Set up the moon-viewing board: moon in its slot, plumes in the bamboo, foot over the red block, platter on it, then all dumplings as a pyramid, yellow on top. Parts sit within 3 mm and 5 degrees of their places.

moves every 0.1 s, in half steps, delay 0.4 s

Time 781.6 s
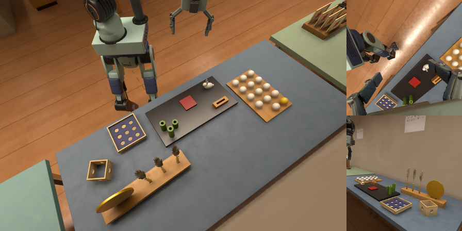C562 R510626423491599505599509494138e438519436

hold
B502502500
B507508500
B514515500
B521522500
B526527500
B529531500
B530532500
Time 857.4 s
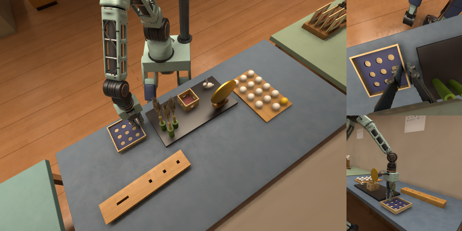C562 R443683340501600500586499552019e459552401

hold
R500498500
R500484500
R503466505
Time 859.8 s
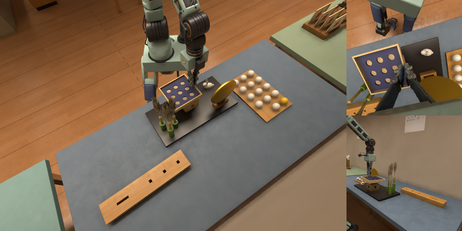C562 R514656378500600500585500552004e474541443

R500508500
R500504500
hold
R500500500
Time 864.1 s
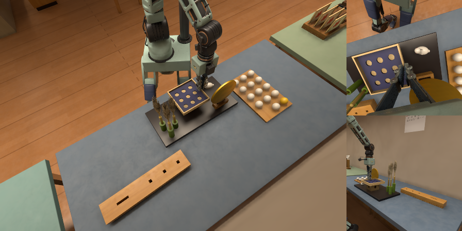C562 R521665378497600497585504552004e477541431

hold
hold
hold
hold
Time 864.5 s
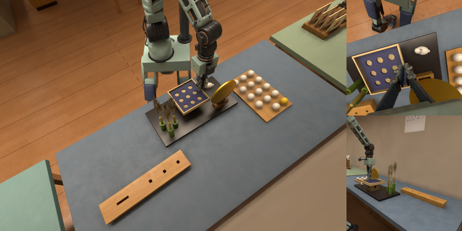C562 R521665378497600497585504552004e477541431

hold
hold
hold
hold
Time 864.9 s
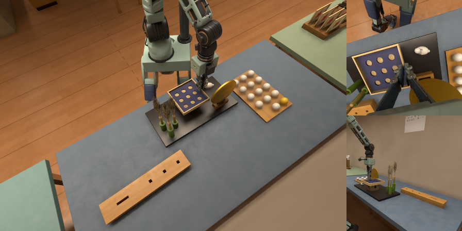C562 R521665378497600497585504552004e477541431

hold
hold
hold
hold
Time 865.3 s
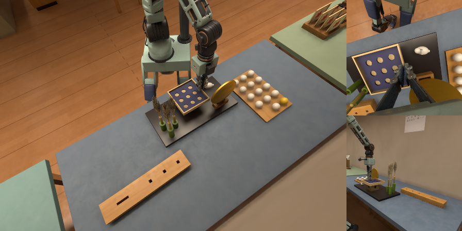C562 R521665378497600497585504552004e477541431

hold
hold
hold
hold
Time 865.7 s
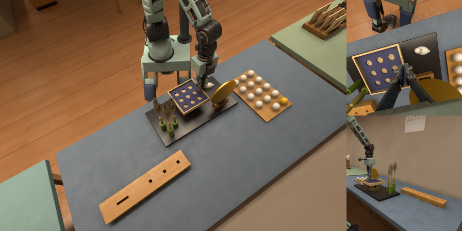C562 R521665378497600497585504552004e477541431

hold
hold
hold
hold
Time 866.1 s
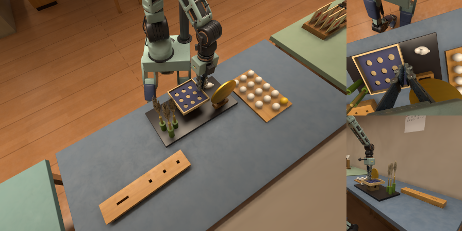C562 R521665378497600497585504552004e477541431

hold
hold
hold
hold
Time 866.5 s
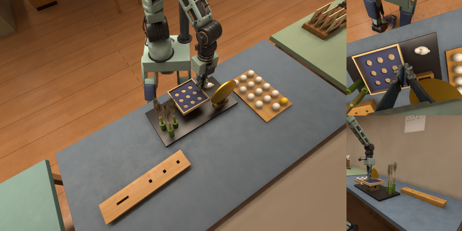C562 R521665378497600497585504552004e477541431

hold
hold
hold
hold
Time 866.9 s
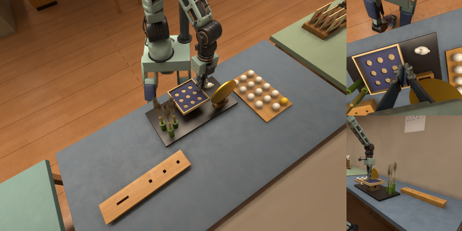C562 R521665378497600497585504552004e477541431

hold
hold
hold
hold
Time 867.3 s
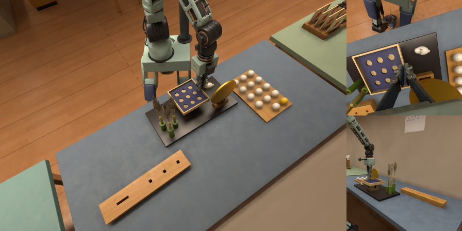C562 R521665378497600497585504552004e477541431

hold
hold
hold
hold
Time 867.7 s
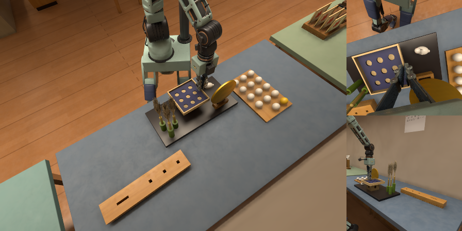C562 R521665378497600497585504552004e477541431

hold
hold
hold
hold
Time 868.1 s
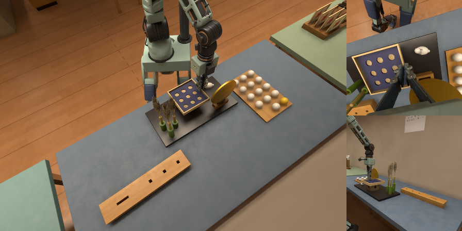C562 R521665378497600497585504552004e477541431

hold
hold
hold
hold
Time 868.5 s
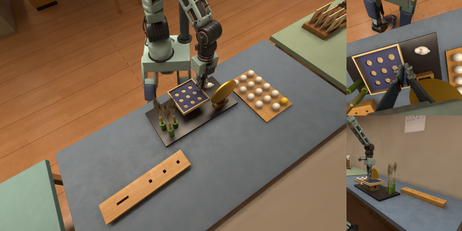C562 R521665378497600497585504552004e477541431

hold
hold
hold
hold
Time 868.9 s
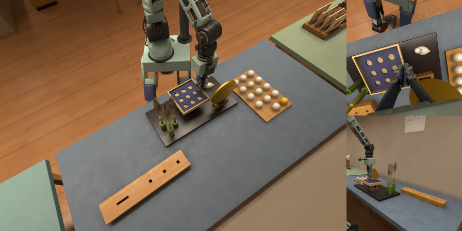C562 R521665378497600497585504552004e477541431

hold
hold
hold
hold
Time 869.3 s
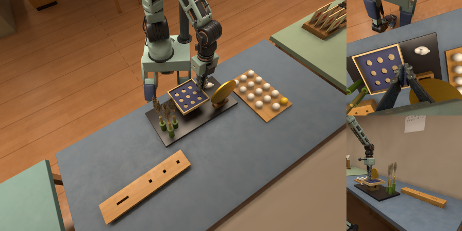C562 R521665378497600497585504552004e477541431

hold
hold
hold
hold
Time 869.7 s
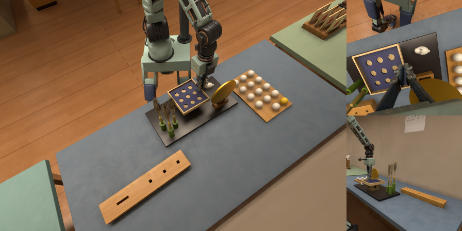C562 R521665378497600497585504552004e477541431

hold
hold
hold
hold
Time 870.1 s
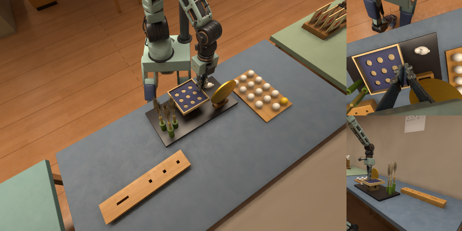C562 R521665378497600497585504552004e477541431

hold
hold
hold
hold
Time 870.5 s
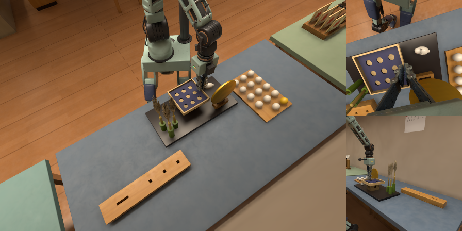C562 R521665378497600497585504552004e477541431

hold
hold
hold
R500500500500500500511
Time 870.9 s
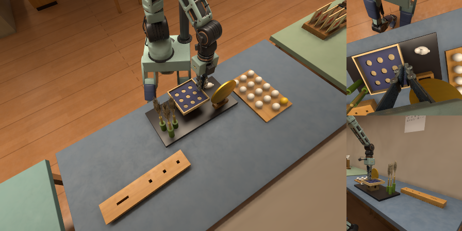C562 R521665378497600497585504552004e477541431

hold
hold
hold
R500492500
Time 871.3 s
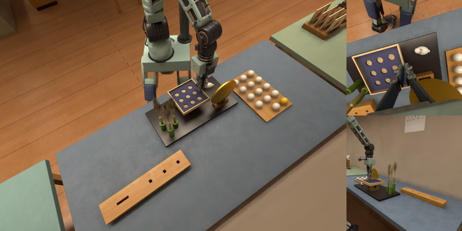C562 R521665378497600497585504552004e477541431

R501474502
R513462506500498500500
R533462515500494500500
R552472522500486500500
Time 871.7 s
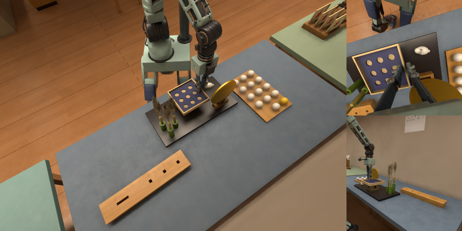C562 R521665378497600497585504552017e477541431

R564486526502474499500
R568498525503466498500
R567506526503462498500
R564510526502462499535
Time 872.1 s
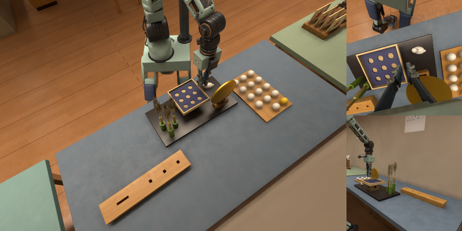C562 R525658380497600497584504554017e476541436

R564514526502464499500
R563518524503464498500
R561520525503462498500
R561522525502462499500
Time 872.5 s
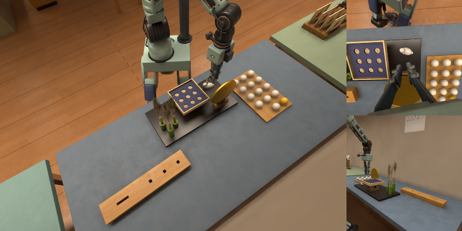C562 R539657385498600498569503572017e479542431

R560526523502464499500
R557532523502468496500
R556536521501476497500
R544536517500486500500
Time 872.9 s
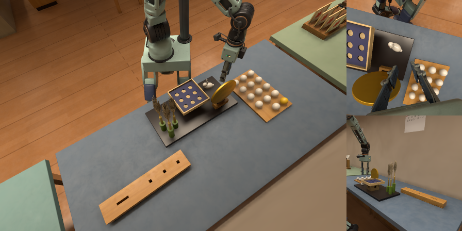C562 R553661391499600499546501589050e485544422

R528536511
R513528506
R505520504
R501512502
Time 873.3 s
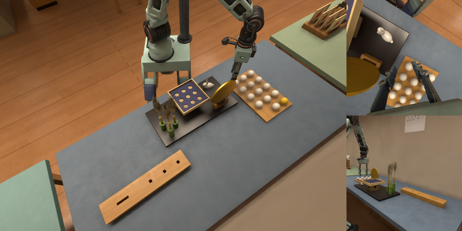C562 R566668396500600500523500597052e495549413

R499506498
hold
hold
R500500500
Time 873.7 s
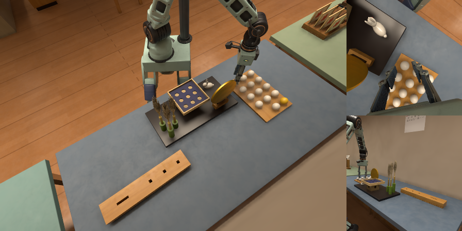C562 R570674398499600500521500598052e500553409

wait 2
R503514498
R508528497501500497500
R506534498
R503528501
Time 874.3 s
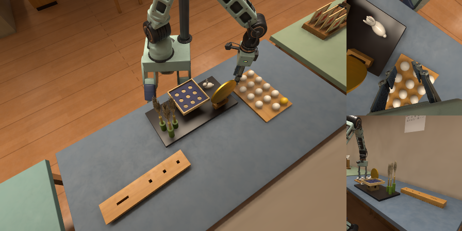C562 R570675398500600500521500598052e500553409

R500518500
R500508500
hold
hold
